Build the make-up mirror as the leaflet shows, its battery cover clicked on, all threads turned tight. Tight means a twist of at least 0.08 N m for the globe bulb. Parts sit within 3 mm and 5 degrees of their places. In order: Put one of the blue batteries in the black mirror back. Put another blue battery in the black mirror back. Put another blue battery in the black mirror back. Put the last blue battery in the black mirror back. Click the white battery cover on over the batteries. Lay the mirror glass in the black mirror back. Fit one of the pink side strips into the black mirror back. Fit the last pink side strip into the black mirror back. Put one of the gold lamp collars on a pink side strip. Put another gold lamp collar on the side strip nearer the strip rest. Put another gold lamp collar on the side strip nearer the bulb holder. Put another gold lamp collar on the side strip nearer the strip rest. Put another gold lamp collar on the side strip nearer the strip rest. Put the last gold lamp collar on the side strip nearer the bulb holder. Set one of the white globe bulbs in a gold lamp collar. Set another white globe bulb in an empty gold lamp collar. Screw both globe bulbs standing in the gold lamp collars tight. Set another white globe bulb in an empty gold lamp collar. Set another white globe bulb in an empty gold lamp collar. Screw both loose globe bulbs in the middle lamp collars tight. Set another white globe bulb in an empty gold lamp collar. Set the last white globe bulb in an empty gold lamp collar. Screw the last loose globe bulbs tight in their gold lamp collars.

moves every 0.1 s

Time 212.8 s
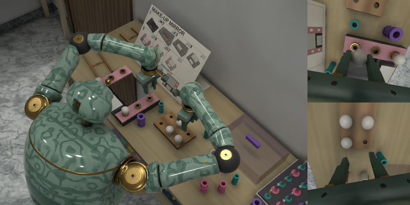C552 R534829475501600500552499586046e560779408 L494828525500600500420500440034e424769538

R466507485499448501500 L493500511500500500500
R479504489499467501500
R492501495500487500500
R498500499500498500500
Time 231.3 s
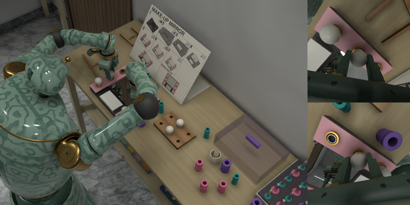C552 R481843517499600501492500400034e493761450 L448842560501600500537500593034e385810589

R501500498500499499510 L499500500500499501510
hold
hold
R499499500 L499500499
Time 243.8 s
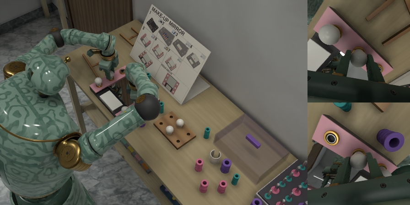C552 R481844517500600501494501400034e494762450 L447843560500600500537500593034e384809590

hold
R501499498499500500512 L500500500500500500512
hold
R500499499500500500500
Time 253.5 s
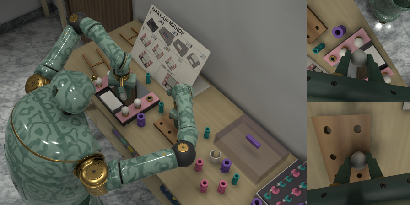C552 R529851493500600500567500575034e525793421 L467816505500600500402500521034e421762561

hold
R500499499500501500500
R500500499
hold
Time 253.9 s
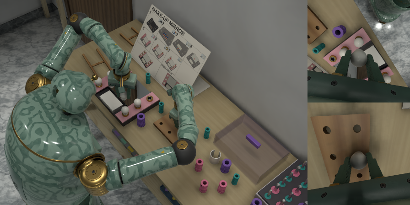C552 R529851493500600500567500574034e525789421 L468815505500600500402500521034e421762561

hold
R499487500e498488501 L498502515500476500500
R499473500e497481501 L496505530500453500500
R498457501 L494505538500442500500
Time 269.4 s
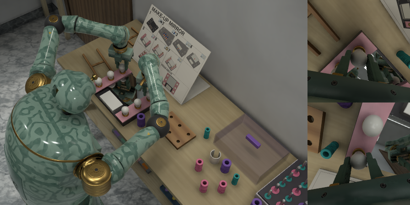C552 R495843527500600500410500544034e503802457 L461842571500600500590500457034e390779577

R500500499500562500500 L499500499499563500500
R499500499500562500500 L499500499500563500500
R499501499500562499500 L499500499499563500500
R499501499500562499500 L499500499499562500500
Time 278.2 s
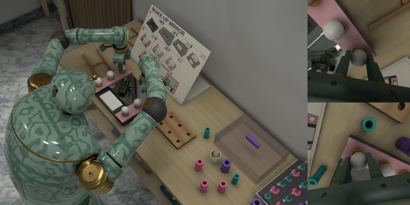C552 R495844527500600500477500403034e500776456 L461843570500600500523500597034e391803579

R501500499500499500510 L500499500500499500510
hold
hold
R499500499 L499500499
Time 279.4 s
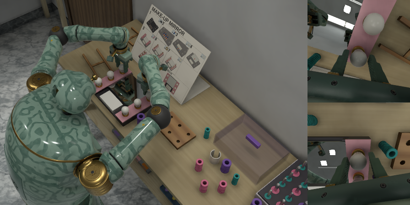C552 R495844527500600500584500446044e504786456 L461843570500600500422500562044e390797580

R499500499500437500500 L500499500500443501500
R499499499500437500500 L499499500500443500500
R499499500500437500500 L499499499501442500500e500486499
R499500500500438500500 L499499499501443500500
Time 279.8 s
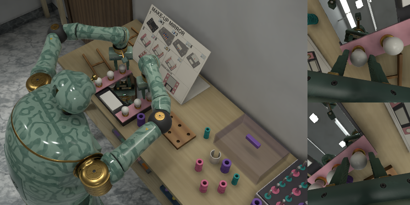C552 R495844527500600500594500533044e505793456 L461843570500600500401500485044e389793579

R500500499500438499500 L500499499500444500500
R500500499499438499500 L500500500500444500500
R499499500499438500500 L500499500500443500500
R499499500500438500500 L499499500500443500500
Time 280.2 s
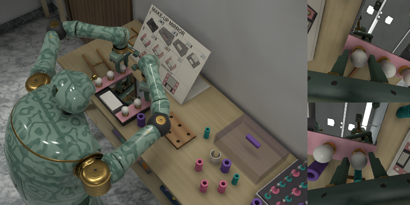C552 R495844527500600500534500594044e504800456 L461843571500600500443500418044e389789579

R499499500500438500500 L499499499500443501500
R500500500500437500500 L500499499500443501500
R500500500500437500500 L500499499501443500500e501486498
R499499500500438500500 L500499499501444500500
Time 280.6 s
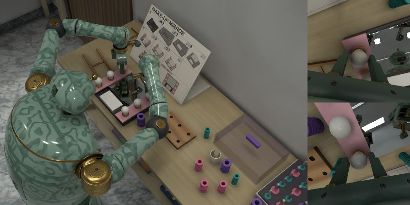C552 R495844527500600500448500585044e502806457 L461843570500600500520500402044e389784578

R499499500500442499500 L500499500500443500500
R499499499500462499500e499503501 L499499500500443500500
R499500499500485500487 L499499500500447500500
L500499499500466500500
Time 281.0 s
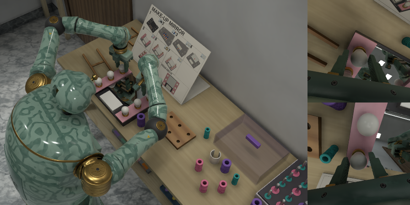C552 R495844527500600500410500545040e501808458 L461843570500600500584500446044e389780578

L500499499500486500500
hold
R500499500500504500500 L499500500500500500487
R500499500500525500500
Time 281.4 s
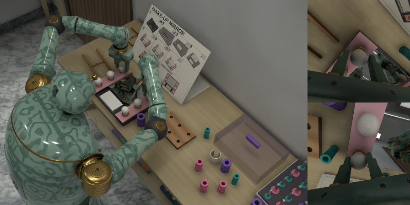C552 R495844527500600500411500546034e501808458 L461843570500600500590500457034e390779577

R500500500500548500500
R500500500501560500500
R500500500501562500500
R500500499500563500500
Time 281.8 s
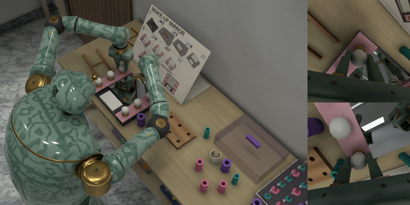C552 R495844527500600500468500595034e504803457 L461843570500600500590500457034e389779577

R500500499500563500500 L500500500500504500500
R500500499500562500500 L500500500500523500500
R500500499500562500500 L500500500500543500500
R500500499500562500500 L500500500500554499500
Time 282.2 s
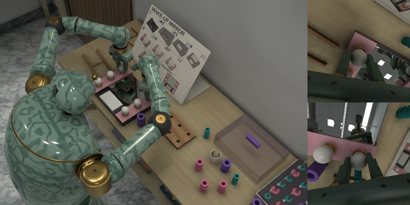C552 R495844527500600500554500584034e505796456 L461843570499600500573500432034e390781578

R500500499500563499500 L500500500500557499500
R500500499500563500500 L500500500500557500500
R500500499500562500500 L500500500500556500500
R500500499500562500500 L500500500499557500500e500507501
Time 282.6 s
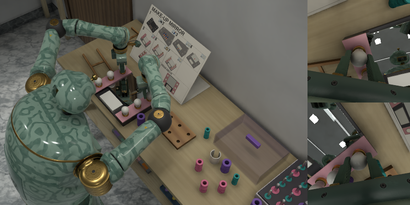C552 R495844527500600500599500510034e505789456 L461843570499600500500500400034e389786579

R500500499500562500500 L500500500499557500500
R500500499500563500500 L500500500499557500500
R500500500500563499500 L500500499499556499500
R501499500500563499500 L500500499499557499500
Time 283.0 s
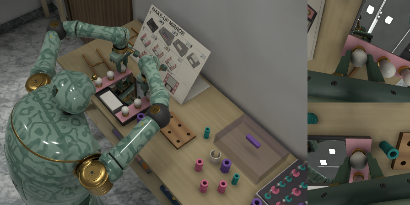C552 R495844527500600500571500430035e503783456 L461843570500600500428500431034e389789579

R501499499500564499500 L499500499500557500500
R501499499501563500500 L499500499500557500500
R501499499501560500500e497491500 L499500500500558500500
R500499499500539500500 L499500500499557500500
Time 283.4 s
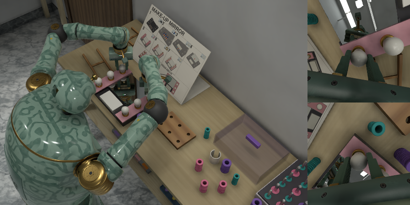C552 R495844527500600500492500400035e501777456 L461843571500600500400500506034e389794580

L500499499500557500500
R499499499500503499500 L499500499500558500505
L499500499500558500500
L499500499499558500500
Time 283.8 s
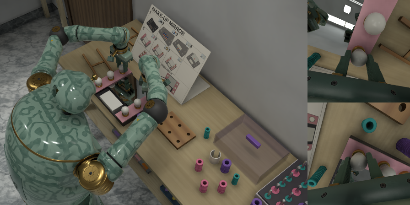C552 R495844527500600500478500403034e500777456 L461843570499600500435499576035e390798579

L499499499499558500500
L499499500500559500500
L499499500500555499500e501507500
L500500500500535499500
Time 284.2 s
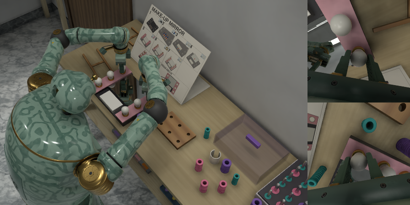C552 R495844527500600500478500403034e500777456 L461843570500600500509500600035e391802579

L499500500500514500500
hold
hold
R499499499500500500512 L499500500500501500512
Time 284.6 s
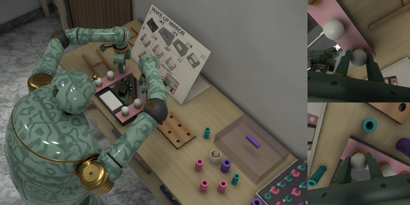C552 R495844527500600500478500403034e501777456 L461843570500600500521500598034e391803579

hold
hold
hold
R500497500 L500497499
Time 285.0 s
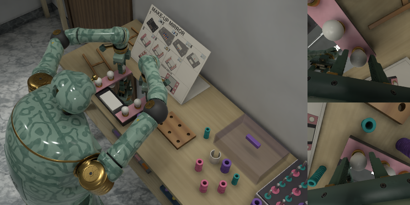C552 R495844527500600500478500403046e501777456 L461843571500600500522500597046e390803579

R500486500 L500486499
R498473498500500500516 L498473499500500500517
R494463489 L488463497
R489459479500500500518 L476460493500499500530
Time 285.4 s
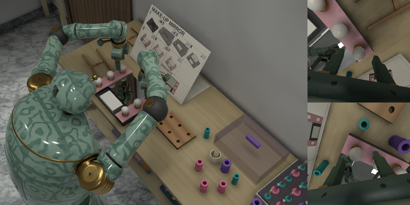C552 R494833525500600500478500403075e500771454 L458832570500600500522500598076e390797580

R483458469 L466460490
R481463465 L462465490500500500500
R487477475 L474478493
R494492489 L489492497
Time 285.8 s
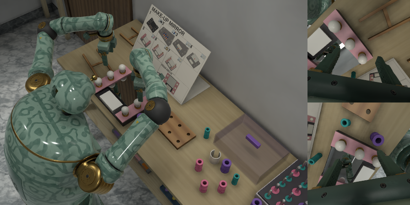C552 R488820514501600501478501403080e503759443 L446820567501600501522499598080e379790579

hold
R500500500 L500500500
R498496497 L497496498
R491484483 L482484494
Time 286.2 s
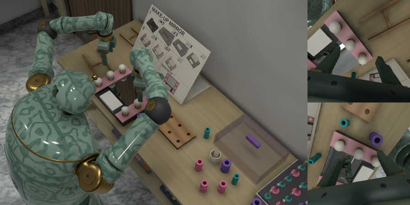C552 R487820513500600500478500403080e503758443 L445820566500600500522500598080e379789579

R484474471 L469474492e473481495
R486478476 L474478493
R494490489
hold
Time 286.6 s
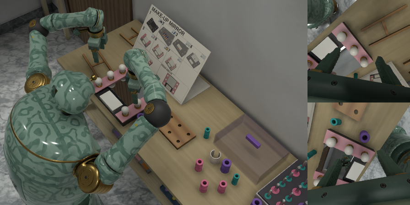C552 R483813505500600500478501402080e502752436 L437813565500600500522500598080e371785578

hold
hold
L498498498
R499499499
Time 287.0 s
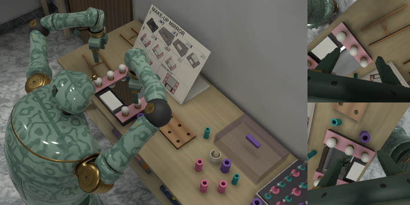C552 R483813505500600500478500402080e502752436 L437813564500600500522500598080e371785578

hold
hold
hold
hold
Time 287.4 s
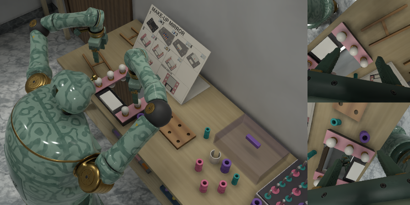C552 R483813505500600500478500402080e502751436 L437813564500600500522500598080e371785578

hold
hold
hold
hold
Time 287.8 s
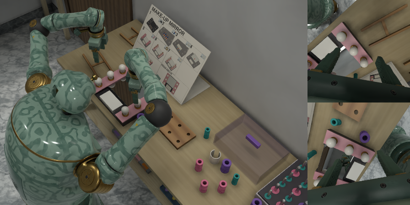C552 R483813505500600500478500402080e502751436 L437813565500600500522500598080e371785578

hold
hold
hold
hold
